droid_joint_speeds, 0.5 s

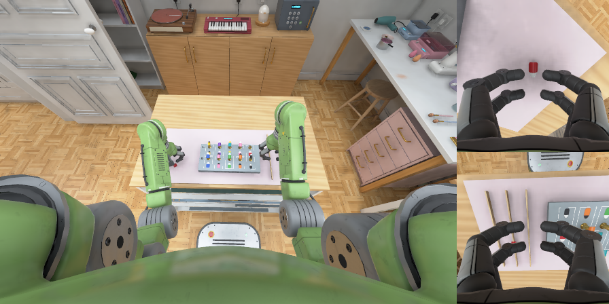R joints -2 -25 73 65 107 163 19, 436 -186 111, -8 0 -100, 0 100 0, 23, tips 19 -20 131, 18 19 130, -18 20 131, -18 -19 130. L joints 13 -16 44 82 128 137 57, 441 283 33, 3 1 -100, -53 85 0, 25, tips 18 21 130, 18 -20 131, -18 -20 130, -18 20 130. Torso joints 746. Base. Camera 98 2 755, 48 1 -87, 2 -100 0

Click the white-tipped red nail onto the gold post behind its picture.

[0.00, 0.00, 0.00, 0.00, 0.00, 0.00, 0.00, 0.82, 0.000, 0.000, 0.000, 0.000, 0.000, 0.000, 0.000, 0.000, 0.000, 0.000, 0.000, 0.000, 0.00, 0.06, -0.17, -0.01, 0.14, -0.20, 0.16, 0.81, 0.000, -0.004, 0.000, 0.000, 0.003, 0.000, 0.000, 0.003, 0.000, 0.000, -0.003, 0.000, 0.000, 0.000, 0.000, 0.000]
